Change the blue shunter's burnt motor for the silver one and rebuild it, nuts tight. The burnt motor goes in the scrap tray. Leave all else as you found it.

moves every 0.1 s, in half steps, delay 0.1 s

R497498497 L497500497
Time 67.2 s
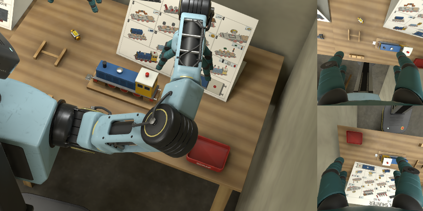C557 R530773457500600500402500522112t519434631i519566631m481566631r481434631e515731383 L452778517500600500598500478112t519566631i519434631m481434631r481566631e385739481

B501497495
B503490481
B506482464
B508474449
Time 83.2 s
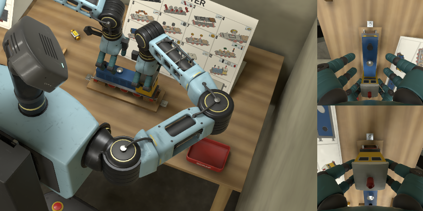C557 R506836490500600500465500406049t519468619i519533621m481532621r481467621e548779426 L479828500500600500535500594061t519539622i519462622m481462622r481539622e408745506

R498442499
R499440497
R503440493
R511446483
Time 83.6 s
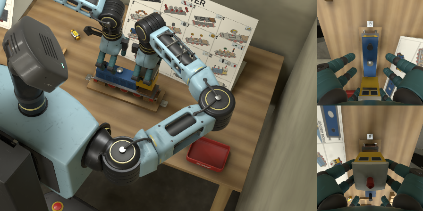C557 R506827490500600500465500406049t519468619i519533621m481532621r481467621e548774425 L479828500500600500535500594061t519539622i519462622m481462622r481539622e408745506

R528464455
R548484426
R561508404
R568528393e547514385
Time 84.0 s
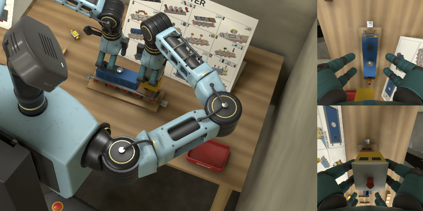C557 R512823483500600500465500406049t519468619i519533621m481532621r481467621e552773420 L479828500500600500535500594061t519539622i519462622m481462622r481539622e408745506

R568546391e539518380
R567558395e528518378
R562572402
R557580410
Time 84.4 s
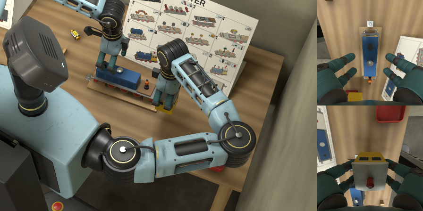C557 R523830466500600501465501406049t519468619i519533621m481532621r481467621e559776400 L479828500500600500535500594061t519539622i519462622m481462622r481539622e408745506

R544588427
R532588446
R517576468
R508560484
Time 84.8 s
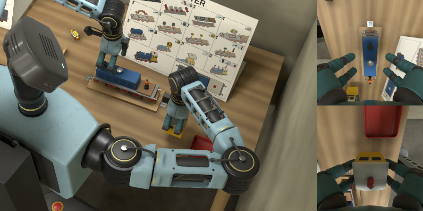C557 R531846454499600500465500406049t519468619i519533621m481533621r481467621e560781384 L480828500500600500535500594061t519539622i519462622m481462622r481539622e408745506

R500542494
R499530497
R497518497
hold
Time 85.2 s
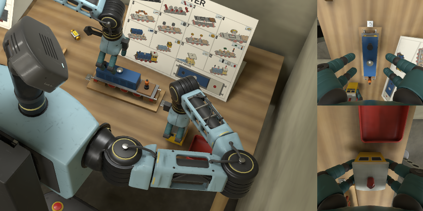C557 R531852454500600500465500406049t519468619i519533621m481533621r481467621e560782384 L479828500500600500535500594061t519539622i519462622m481462622r481539622e408745506

Rt500523491i500464483r500536480
R498498499
hold
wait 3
R496498500
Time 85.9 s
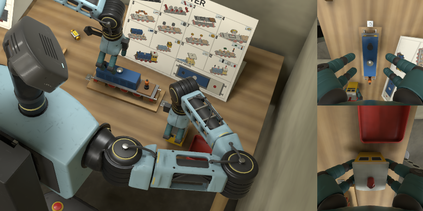C557 R531852453500600500465500406049t519468619i519533621m481533621r481468621e560783384 L480828500500600500535500594061t519539622i519462622m481462622r481539622e408745506

hold
hold
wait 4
Rt500512497i500480494m500480494r500521493 L498512499
Rt500499500i500499500m500499500r500499500 L498528499
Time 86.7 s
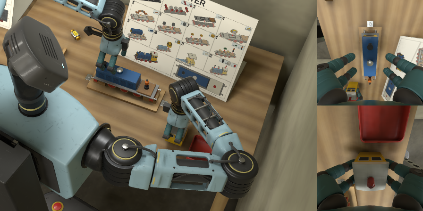C557 R531852454500600500465500406049t519468619i519533621m481533621r481468621e560783384 L479828500500600500535500594061t519539622i519462622m481462622r481539622e408745506

Rt500497504i500502505m500502505r500498505 L499550497
Rt500497508i500503509m500503509r500497509 L499564497
Rt500498511i500506510m500506510r500495510 L497570497
R498498499t500493509i500507507m500508507r500492508 L498568499
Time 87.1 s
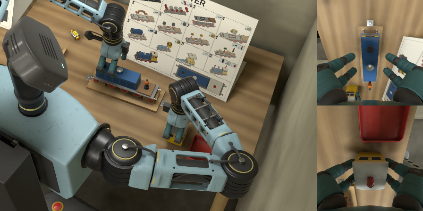C557 R531852454500600500465500406056t519464625i519537627m481536627r481464627e560783384 L480836500500600500535500594061t519539622i519462622m481462622r481539622e411749507

R498488499i500505503m500506503r500494504 L496556499
R498476499t500495501i500503500r500496500 L496542499
R498464499i500502499m500502499 L496524499
R496456499t500498499r500499499 L496512499
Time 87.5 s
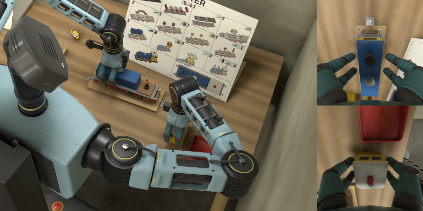C557 R531851454500600500465500406068t519458632i519542632m481543632r481457632e560782384 L480844500500600500535500594061t519539622i519462622m481462622r481539622e413753507

R498450499
R497448501
R497450501
R496452500
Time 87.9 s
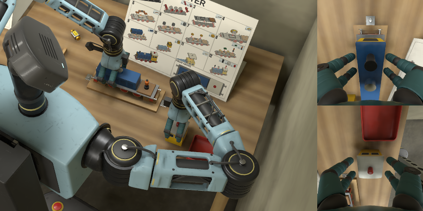C557 R531842454500600500465500406072t519456631i519544631m481544631r481456631e560780383 L480846500500600500535500594061t519539622i519462622m481462622r481539622e413753508

R496460499
R496466499
R498478499
hold
